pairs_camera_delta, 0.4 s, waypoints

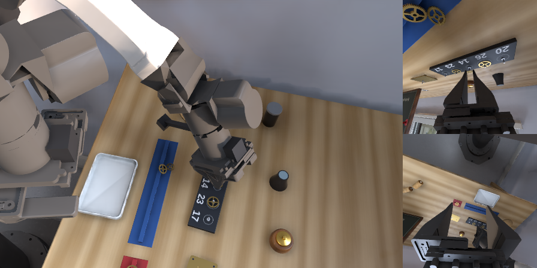R -227 66 426, -6 54 84, -8 -84 53, 75. L 32 90 671, 37 77 52, 60 -62 50, 13. Camera 633, 9 -55 -83

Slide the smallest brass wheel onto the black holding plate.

L: position x=-1 y=-1 z=+0 rotation rx=+0.2 ry=-0.4 rz=+0.3 grip=-2
